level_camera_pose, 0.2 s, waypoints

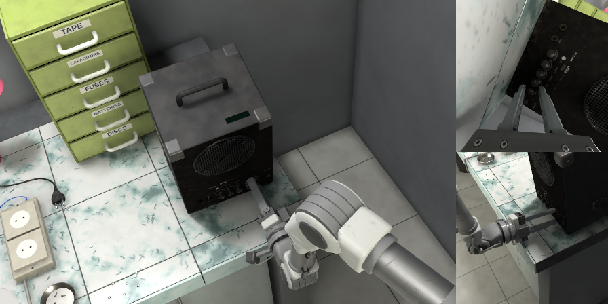R -77 1137 749, -35 9 93, -37 -93 -5, 28. Camera 1192, -10 79 60, 99 12 0
R481784437465509593463407495028

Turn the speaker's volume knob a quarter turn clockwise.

R482784438465509593464407495028
